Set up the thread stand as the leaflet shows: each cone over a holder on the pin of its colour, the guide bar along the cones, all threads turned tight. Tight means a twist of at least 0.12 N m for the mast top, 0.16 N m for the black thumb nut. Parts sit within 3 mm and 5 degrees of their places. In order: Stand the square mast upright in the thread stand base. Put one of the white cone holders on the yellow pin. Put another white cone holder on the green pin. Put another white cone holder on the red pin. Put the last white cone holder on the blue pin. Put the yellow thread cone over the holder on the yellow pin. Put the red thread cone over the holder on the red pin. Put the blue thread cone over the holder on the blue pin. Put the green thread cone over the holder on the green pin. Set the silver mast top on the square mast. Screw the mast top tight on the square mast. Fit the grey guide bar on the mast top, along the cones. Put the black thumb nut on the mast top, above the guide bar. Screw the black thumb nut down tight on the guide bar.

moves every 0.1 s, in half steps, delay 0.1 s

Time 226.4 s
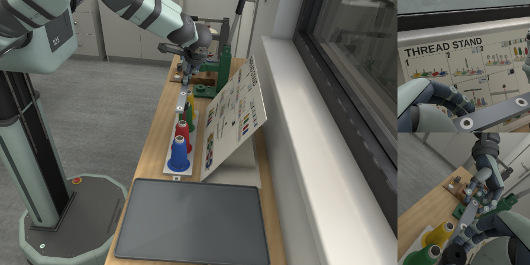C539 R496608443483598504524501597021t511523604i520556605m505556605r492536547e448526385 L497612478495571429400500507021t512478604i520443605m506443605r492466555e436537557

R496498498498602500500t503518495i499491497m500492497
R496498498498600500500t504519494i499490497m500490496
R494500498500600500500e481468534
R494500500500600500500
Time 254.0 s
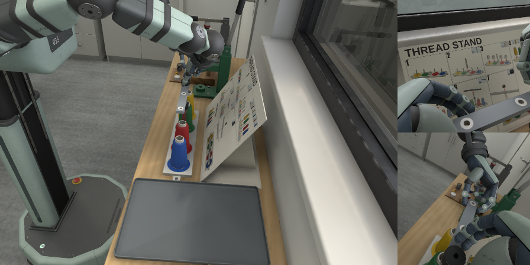C539 R496607443463593507519501598034t513516605i520563605m505563605r492534556e453534384 L497612478495571429400500507021t512478604i520443605m506443605r492466555e436537557

R496502498502502498500t500506500i500496500m500496500
R496500498500502498500i500496500m500496500
R496498498500502500500t500504500i500496500m500496500
R496498498500504500500t499500500i500496500m500498500
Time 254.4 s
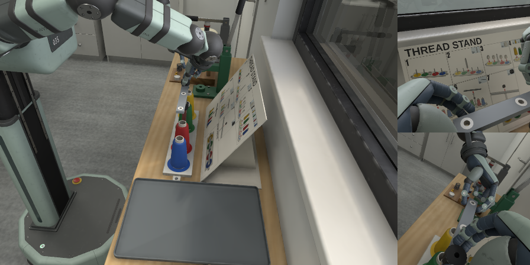C539 R496608443464593508520500598024t513521605i520558605m505558605r492534556e452534383 L497612478495571429400500507021t512478604i520443605m506443605r492466555e436537557

R498498498500516500500t500507498m500498499
R498498496500530500500t503526491i498489497m499489496r500500498
R496498496500546500500t506541478i497481492m499481491e483482466
R494498496500560500500t507544472i497476489m499477488r500500497
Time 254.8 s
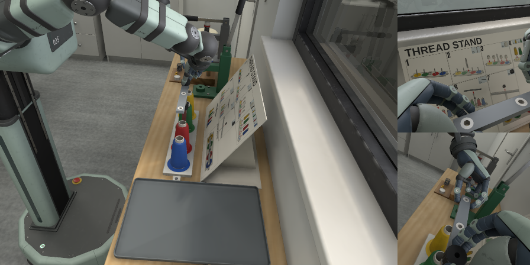C539 R496608443465593514536500593020t513524604i520556605m505557605r492534555e451532381 L497612478495571429400500507021t512478604i520443605m506443605r492466555e436537557

R494498496500568500500t507544472i497475489m500476488
R494498496500568500500t506543473r500500498
R496500498500556500500i501473488m501478489r500500498
R496498498500542500500t502542473r500500498
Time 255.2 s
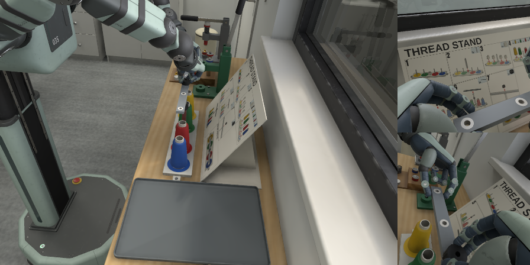C539 R496608443475593528575500566018t516526604i519557605m502556604r492534552e445526373 L497612478495571429400500507021t512478604i520443605m506443605r492466555e436537557

R496498498500524500500
Rt500537478i498477490m503481490r500500498
Rt499531485i499480493m503484493r500500498
Rt498531485m503484493r500500498
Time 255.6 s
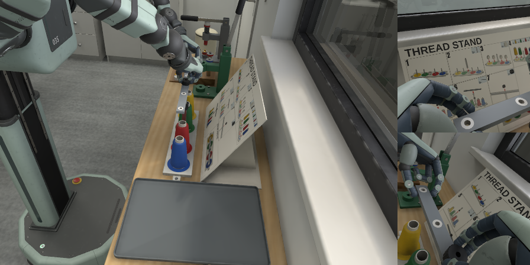C539 R496608443480593532584500553018t515525604i516557605m503556604r492534550e443523372 L497612478495571429400500507021t512478604i520443605m506443605r492466555e436537557

R498500500500500500500r500501498
R496500500500514500500
R496500500500534500500t502533484i498483494
R494500498500556500500
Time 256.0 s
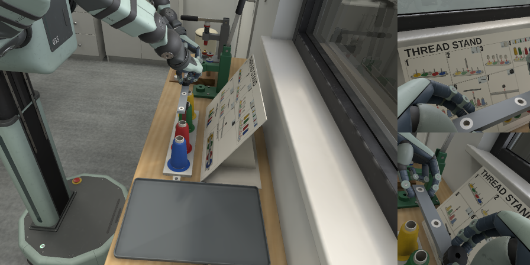C539 R495608443482593533588500547018t509524604i520554605m505557605r492535548e443523372 L497612478495571429400500507021t512478604i520443605m506443605r492466555e436537557

R494500498500572502500t506535483m499481492r499501499
R494500498500566500500t508536481i496483493m499479490
R496500498500550500500t510537481
R496502498502528500500t512539478i495481492m497477489r500501500
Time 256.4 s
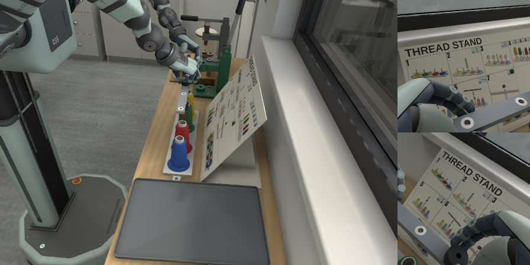C539 R495608443499593537600500503017t506525603i522553605m509558605r491536547e441517380 L497612478495571429400500507021t512478604i520443605m506443605r492466555e436537557

Rt514542474i495480490m494475487
R498500498500502500500t516543473i495479490m493474487
Rt517543473
Rm497474486
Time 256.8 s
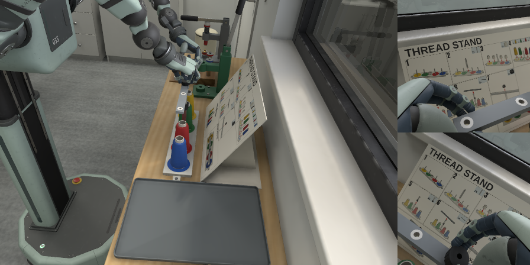C539 R495608444503593537600500494017t506525603i521553605m507558605r491536547e441515384 L497612478495571429400500507021t512478604i520443605m506443605r492466555e436537557

hold
R496502498500510500500
R496500498500522500500t511544471m500476487
R494500500500536500500t507541476i495479491m501479490
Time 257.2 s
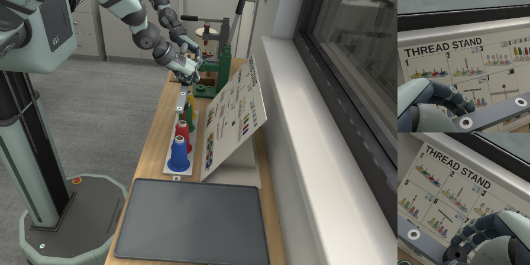C539 R496608443505593537599500489018t514524604i522554605m503556604r491536547e441515385 L497612478495571429400500507021t512478604i520443605m506443605r492466555e436537557

R494500502502546502500i495478490
R494500502502542502500t502534482i496481492m501483492r500500499
R494502500500532500500t502538478i497478490m502482491
R494502500500518500500t503541475i497475489m502480490
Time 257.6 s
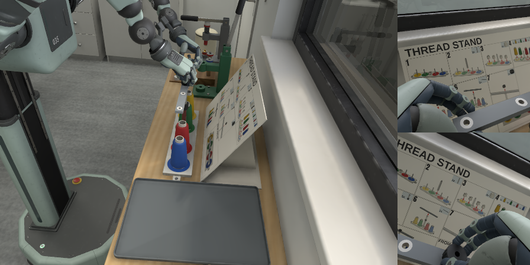C539 R496608443515593535592500460018t518525604i520556605m503555604r491536547e441513397 L497612478495571429400500507021t512478604i520443605m506443605r492466555e436537557

Rt503543473i496474488m500478488
hold
Rt502542473r500500501
Rt500536480i497479491m499482491
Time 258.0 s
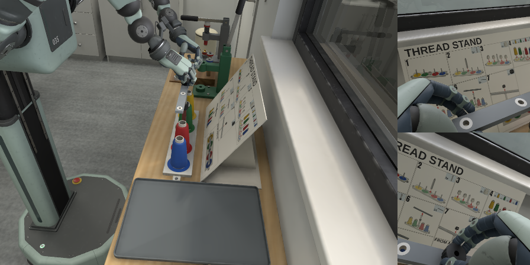C539 R495608443517593534590500455018t518525604i520556605m505556605r491536546e440513401 L497612478495571429400500507021t512478604i520443605m506443605r492466555e436537557

Rt499515495i499491497m499493497r500500501
Rt500499500i501500500m499500500r500500499
Ri501500500m501501500r500500499
Rt500499500i501500500m501501500
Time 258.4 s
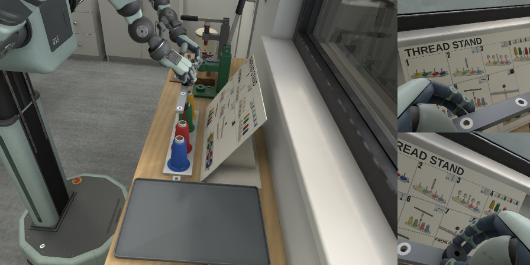C539 R495608443517593534590500456021t517523604i520558605m504557604r491536547e440513401 L497612478495571429400500507021t512478604i520443605m506443605r492466555e436537557

R498500500i500501500m501501500
Rt500498500i500502500m501502501
Rt499493500i499506500m501507501r500499502
Rt497489500i499509500m501511501r500499504
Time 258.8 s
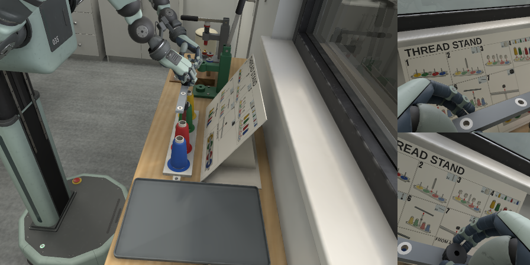C539 R495608444517593534590500456025t517522604i520560605m505559605r491536546e440513401 L497612478495571429400500507021t512478604i520443605m506443605r492466555e436537557

Rt496492500i500506500r500500506
Rt497496500i500502500m500503500r500500505
Rt498500500i500498500m500498500r500499504
Ri500498500r500499503
